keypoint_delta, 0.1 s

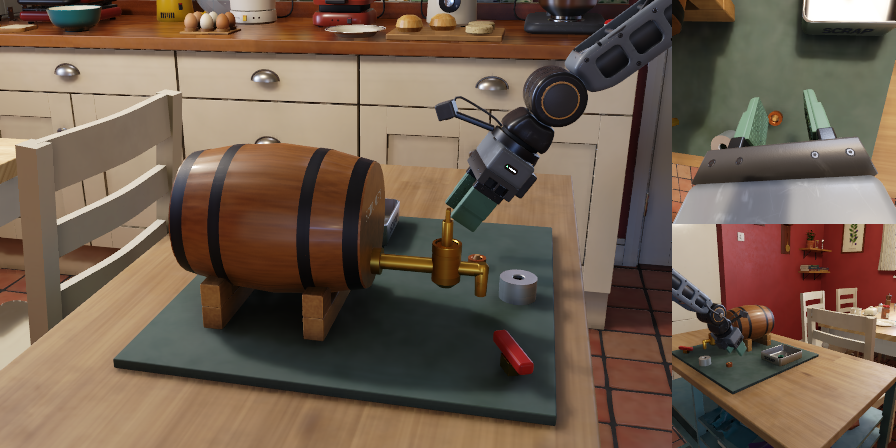R 168 355 975, -57 82 0, 2 1 100, 46. Camera 438, 0 36 93, 100 1 0

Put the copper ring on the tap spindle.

R523502483504503498500502498
